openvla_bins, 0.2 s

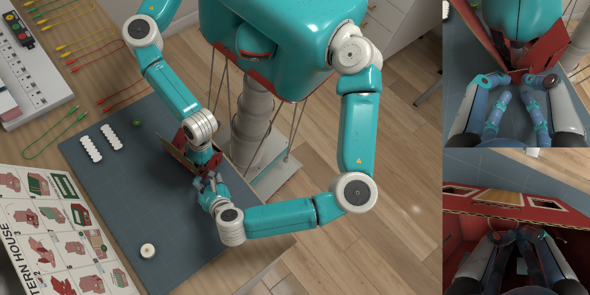R -67 50 1097, -6 49 87, 22 86 -47, 0, tips 0 -4 123, 6 0 123, 0 4 123, -6 0 123. L -45 98 1046, -33 -41 85, 53 -83 -19, 25, tips 0 19 123, 19 0 123, 0 -19 123, -19 0 123. Base. Camera 1017, 4 -47 -88

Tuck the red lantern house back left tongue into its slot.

128 128 127 128 128 128 0 128 128 128 128 128 128 128 128 128 128 128 128 128 131 126 127 138 146 58 128 128 128 128 128 128 128 128 128 128 128 128 128 128 128
